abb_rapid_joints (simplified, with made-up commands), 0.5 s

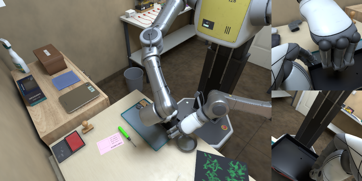R joints 75 1 -81 47 114 -99 -120, 534 74 75, -10 -6 -99, -99 0 10, 0, tips 18 45 134, 18 59 134, 7 49 67, -11 47 60. L joints 11 40 -45 120 16 -57 71, 521 128 59, -4 -46 -89, -100 -1 4, 82, tips 11 -2 134, 26 -100 136, 7 -101 135, -11 -47 60. Torso joints 768. Base. Camera 919 392 777, -40 -59 -70, -77 63 -8
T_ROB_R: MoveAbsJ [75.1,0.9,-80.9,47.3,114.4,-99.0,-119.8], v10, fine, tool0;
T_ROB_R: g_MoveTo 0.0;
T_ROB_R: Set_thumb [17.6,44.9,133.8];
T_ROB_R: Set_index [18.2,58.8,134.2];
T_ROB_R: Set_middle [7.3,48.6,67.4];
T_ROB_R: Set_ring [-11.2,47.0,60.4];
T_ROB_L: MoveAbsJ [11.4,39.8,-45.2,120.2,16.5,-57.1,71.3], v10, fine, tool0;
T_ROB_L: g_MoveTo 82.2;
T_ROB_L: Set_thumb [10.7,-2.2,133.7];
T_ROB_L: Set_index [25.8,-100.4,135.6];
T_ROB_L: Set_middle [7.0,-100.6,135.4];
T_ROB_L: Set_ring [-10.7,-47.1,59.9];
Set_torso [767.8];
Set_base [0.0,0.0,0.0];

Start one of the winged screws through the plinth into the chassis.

T_ROB_R: MoveAbsJ [75.3,1.5,-80.8,48.6,114.6,-98.9,-119.1], v20, fine, tool0;
T_ROB_R: Set_thumb [17.6,54.9,129.8];
T_ROB_R: Set_index [19.6,49.3,131.1];
T_ROB_R: Set_ring [-11.2,47.1,60.4];
T_ROB_L: MoveAbsJ [11.3,39.9,-45.2,120.3,16.4,-57.1,71.3], v10, fine, tool0;
T_ROB_L: g_MoveTo 67.2;
T_ROB_L: Set_thumb [9.7,-34.2,131.7];
T_ROB_L: Set_index [25.7,-85.5,135.6];
T_ROB_L: Set_middle [6.9,-85.0,134.3];
T_ROB_L: Set_ring [-10.6,-46.5,60.3];
Set_base [0.1,0.0,0.0];
